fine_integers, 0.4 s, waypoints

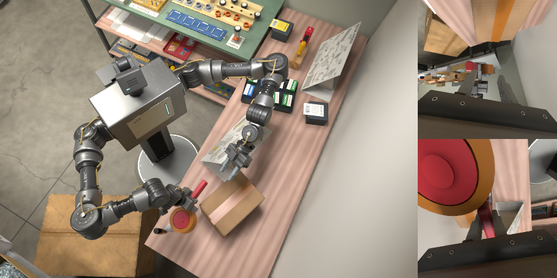R 506 -60 1088, 11 37 -92, -96 -21 -20, 22. L 522 114 1171, 21 -77 -60, 94 -1 33, 47. Base. Camera 753 -124 2342, -32 22 -92, 60 80 -2
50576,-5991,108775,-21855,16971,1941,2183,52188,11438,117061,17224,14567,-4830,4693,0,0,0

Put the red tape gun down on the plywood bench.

45917,-7516,100406,-24017,15595,1544,2,55413,21128,109751,19610,11220,-2808,6,12,0,-1
